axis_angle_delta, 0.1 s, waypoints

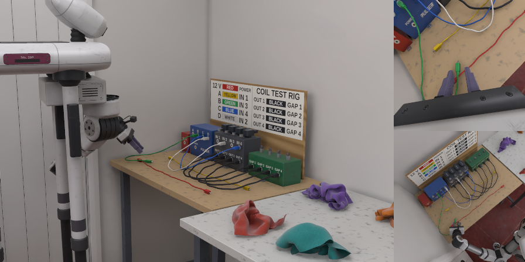R 516 452 72, 63 -16 -76, -40 -91 -14, 26. Base. Camera -157 -1826 617, 38 90 -19, 92 -39 0

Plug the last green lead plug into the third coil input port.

position: 1.0 0.1 -0.3; rotation: -0.43 0.13 0.89 5.0; gripper: 3.1
base: 0.0 0.0 0.0
